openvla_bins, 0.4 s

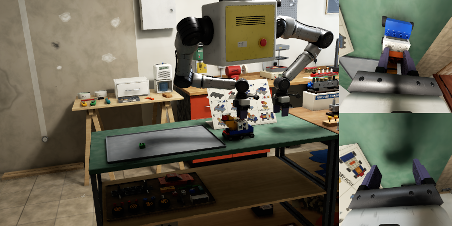R 662 -3 1849, 6 96 26, 22 24 -94, 76. L 409 16 1751, 6 97 26, 22 24 -95, 31. Camera 1436, -6 -96 -26

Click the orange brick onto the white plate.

128 128 128 128 128 128 207 128 132 129 128 128 128 0
